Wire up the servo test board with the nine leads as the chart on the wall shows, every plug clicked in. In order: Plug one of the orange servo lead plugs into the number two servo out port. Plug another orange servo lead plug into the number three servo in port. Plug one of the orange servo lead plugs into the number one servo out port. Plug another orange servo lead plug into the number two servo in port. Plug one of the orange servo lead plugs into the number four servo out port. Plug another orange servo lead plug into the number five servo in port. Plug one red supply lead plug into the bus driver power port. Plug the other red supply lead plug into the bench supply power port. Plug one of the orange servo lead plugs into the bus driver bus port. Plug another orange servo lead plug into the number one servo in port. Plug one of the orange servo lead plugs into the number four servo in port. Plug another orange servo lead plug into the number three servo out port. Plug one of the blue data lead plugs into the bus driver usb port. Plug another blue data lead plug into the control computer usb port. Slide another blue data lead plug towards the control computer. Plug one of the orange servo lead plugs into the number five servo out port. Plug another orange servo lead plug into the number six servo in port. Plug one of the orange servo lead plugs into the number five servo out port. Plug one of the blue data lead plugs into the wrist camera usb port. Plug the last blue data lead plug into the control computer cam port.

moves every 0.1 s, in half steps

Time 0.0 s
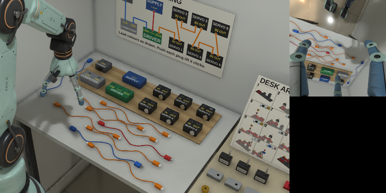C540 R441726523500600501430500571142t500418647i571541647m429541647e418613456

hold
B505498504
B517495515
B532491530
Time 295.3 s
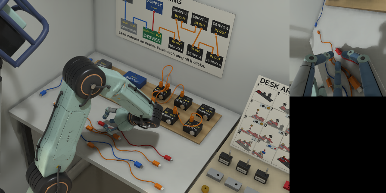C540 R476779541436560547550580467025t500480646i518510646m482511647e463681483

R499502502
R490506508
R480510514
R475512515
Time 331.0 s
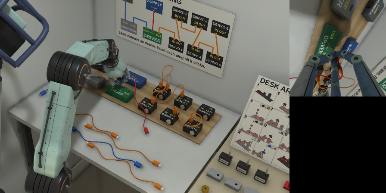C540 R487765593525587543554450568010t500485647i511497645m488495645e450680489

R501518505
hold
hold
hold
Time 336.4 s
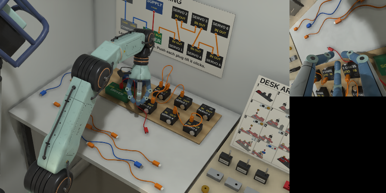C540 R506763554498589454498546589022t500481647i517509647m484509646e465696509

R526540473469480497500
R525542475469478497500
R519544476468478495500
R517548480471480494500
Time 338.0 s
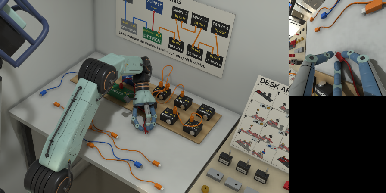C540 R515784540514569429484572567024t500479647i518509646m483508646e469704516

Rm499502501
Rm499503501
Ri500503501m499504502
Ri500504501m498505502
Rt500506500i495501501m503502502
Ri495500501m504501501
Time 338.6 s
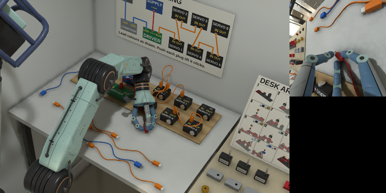C540 R515784540514569429484572567020t500482647i516508647m484507646e469704516

R501506498t500506499i495499500m505500500
R500508500t500506500i495499500m505499500
R500508500t500505500i499501500m501502500
R500508500t500505500
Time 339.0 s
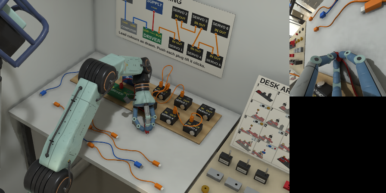C540 R515785540514569429484572567010t500489647i514504646m487503646e469705517

R501510498t500506499
R501512498t500510495i486496494m514497494
R501516498t500520487i474489483m526490484
R501518498i475490484m525491485
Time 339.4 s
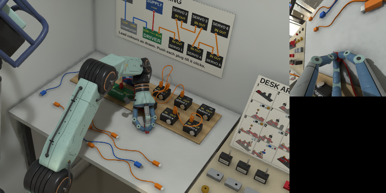C540 R515785540514569429484573567007t500489646i512502645m488501645e469705517

R500518500i475490484m524491485
Rt500521487i474490483m525491484
Rt500522487i474490482m526491483
Rt500523486i473490481m527491482
R501516498
Rt500525485i471489480m528490481
Rt500525484i470489478m529490479
Rt500509494
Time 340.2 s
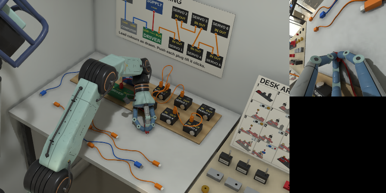C540 R515785540514568428484573566008t500489646i512501645m488500644e469706517

Rt500488499
Rt500490498
Rt500488499
Rt500494500i471496481m529497482
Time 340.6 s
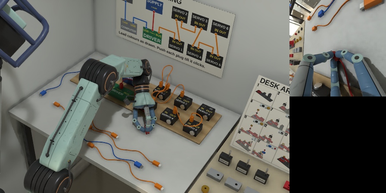C540 R515787540514569429484573567017t500478644i512494643m488493642e469706517

Rt500501502i471498482m529499483
hold
hold
hold
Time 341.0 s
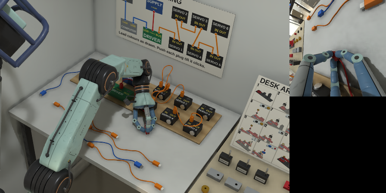C540 R515787540514569429484572567017t500477647i512494643m488493642e469705517

hold
R500492500
R500482500
R500472500
R500468500
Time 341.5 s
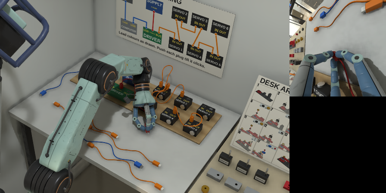C540 R515784540514569429483572567016t500477647i512495643m488494643e469704516

R500464500
R500466500
R500478500
R500492500
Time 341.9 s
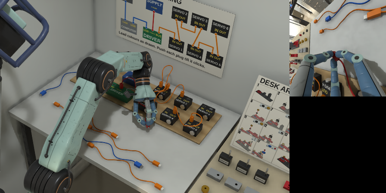C540 R515777540514569429483572567016t500477647i512495643m488494643e468702514

hold
hold
R495470504512508503500
R489438507525514506500
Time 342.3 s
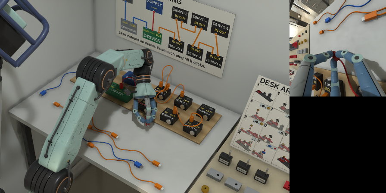C540 R514773541510574433485568572016t500478647i512495643m488494643e468701513

R479426511532516505500
R471432520532516505500
R465436530532516505500
R461442537531516503500
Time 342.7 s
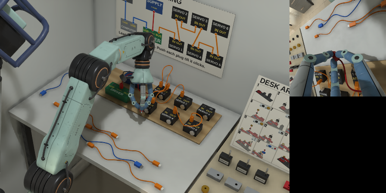C540 R508759546501588452493548587016t500478647i512495643m488494643e464692504

R461450544531516503500
R463454550534516502500
R464460555532518501500
R465464558532518501500
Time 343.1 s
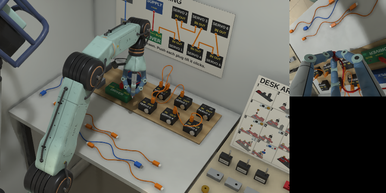C540 R499749558496597474504526597016t500478647i512495643m488494643e460687499

R470472564533516499500
R475476567534516498500
R482482571533516496500
R486486573534516495500
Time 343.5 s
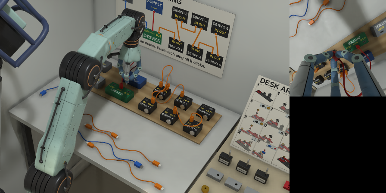C540 R494744574497600499516502599016t500478647i512495643m488494643e458686498

R492492575534516495500
R496498575533516492500
R504506578533516492500
R507510577534516490500
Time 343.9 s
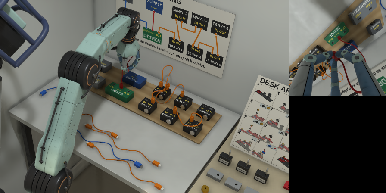C540 R494744591504597522527477593016t500478647i512495643m488494643e457686498

R512518576532516489500
R516522570531516488500
R519530568532516487500
R521540565533516485500
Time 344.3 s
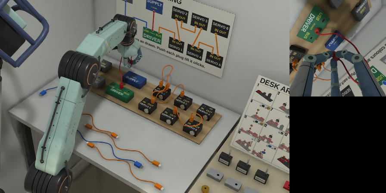C540 R498749607516589543535454582016t500478647i512495643m488494643e456687500

R523550558531516484500
R524556550530516485500
R519562538528516484500
R513564524525514485500
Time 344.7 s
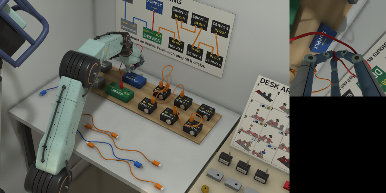C540 R504760617531576557538435566016t500478647i512495643m488494643e456689503

R505554515515506491500
R501536505
R500520500
R501508498
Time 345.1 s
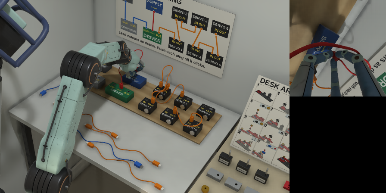C540 R504767619534573560537431562016t500478647i512495643m488494643e456690505

hold
hold
R498508499499506497500
R498512499498510496500
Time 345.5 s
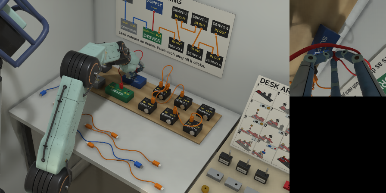C540 R504768619537573558538431562016t500478647i512495643m488494643e456690506

R499512502498508496500
R501508503
R500508500
R500508500
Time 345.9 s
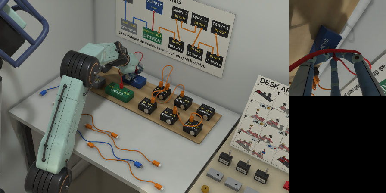C540 R504770619539572557539431561016t500478647i512495643m488494643e456691507

R500510500
R500510500
hold
hold
R500506500
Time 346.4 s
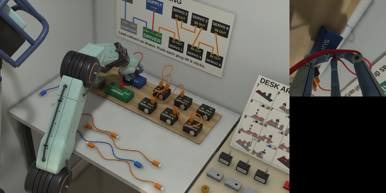C540 R504770619539572557539431561016t500478647i512495643m488495643e456691507

hold
R500508500
R500512500
R500518500
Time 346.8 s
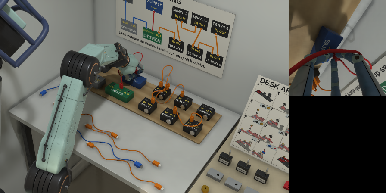C540 R504771619539572557539431561015t500478646i512496643m488495643e456691507

R500522500
R500524500
hold
Rt500499501
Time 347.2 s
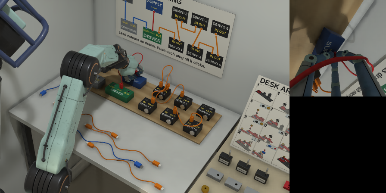C540 R504772618539572557539431561013t500481645i512497644m488496644e456692508

Rt500496502
hold
Rt500498501i490502495m510503495
R502510504i510513503m489513503
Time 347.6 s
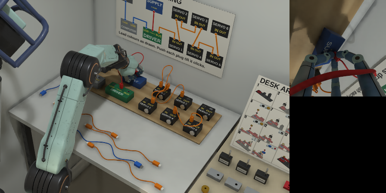C540 R504772618539572557539431561013t500481645i512498644m488497644e456692508

R502504504i512514503m488515503
Rt500495502i511514503m488515503
Rt500495503i503507502m498508502
R500502500i497501500m503501500
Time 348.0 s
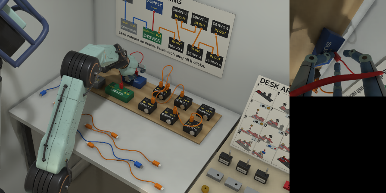C540 R504772618539572557539431561031t500481646i522513647m477513647e456692508

R498500499t500495503i496498500m505497500
R496500495i497497499
R494498491t500495502
R489492484
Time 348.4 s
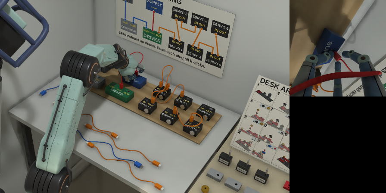C540 R503772617539572557539431561026t500480647i519511647m482510647e456691507

R485486479t500495501
R484472476499498502500t500498500
R485458475495494504500t500502499
R486454473486488508500t500504499
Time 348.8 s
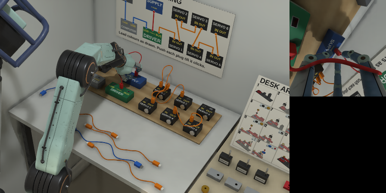C540 R500766612537574557538432563028t500476648i518510646m482510647e454686501

R486454473481482512500t500503499
R484456472477476514500
R482458468476474513500
R481458465474474512500i499500500
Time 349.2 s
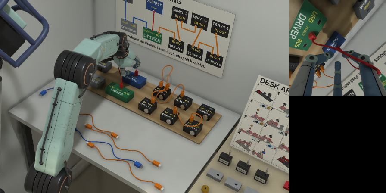C540 R496757606522585549532447578025t500479647i518510646m482510647e454684496

R481460462474474512500
R481464458472476511500
R482466456471476508500
R480468455471474508500i503502501
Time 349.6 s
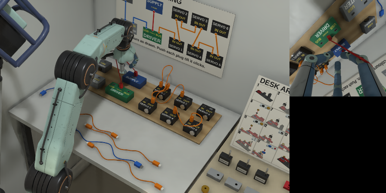C540 R492751596508594533520466592022t500479647i514508646m482510647e454684496

R479466450473474509500i505503502
R477466446475474506500i508503502
R473466444476474504500i511502503
R474472442475474503500i509501502
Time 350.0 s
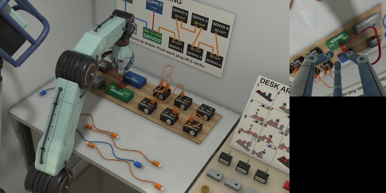C540 R487746585500599514503486599025t500479647i517511647m482510647e455684496

R483494447471474501500i501500500
R485502448471474501500
R484502446471476498500i498499499
R484506446470476496500
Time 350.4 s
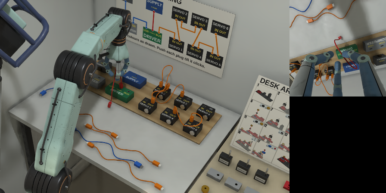C540 R483745573499600494485506599026t500479647i519511647m482510647e454684496

R485512448471476494500
R485516448471476494500
R486520447472476492500
R486522449473474491500
